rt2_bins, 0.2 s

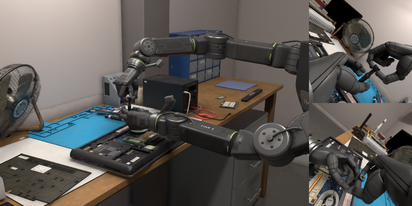R 666 -242 135, 1 6 -100, 75 66 5, 3, tips 17 28 89, 15 48 90, 5 38 53, -9 36 47, -18 35 43. L 662 -235 110, 23 -97 0, -97 -23 0, 23, tips 13 -22 105, 20 -57 106, 5 -57 105, -8 -34 55, -18 -33 50. Camera 730 846 450, -14 -95 -28, -99 14 0

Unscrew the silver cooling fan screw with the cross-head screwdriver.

0 129 128 128 129 127 183 255 128 128 128 128 128 128 128 128 128 128 128 128 128 128 128 128 128 128 128 128 128 182 128 128 128 128 128 128 128 128 128 128 128 128 128 128 128
